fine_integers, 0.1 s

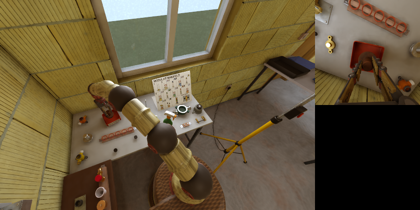R 735 345 110, 1 0 -100, -44 90 0, 32. Base. Camera 51 169 944, 57 -24 -79, -38 -93 1
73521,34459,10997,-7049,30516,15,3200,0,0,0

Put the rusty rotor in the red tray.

73499,34255,11071,-7029,30537,25,0,4,0,3
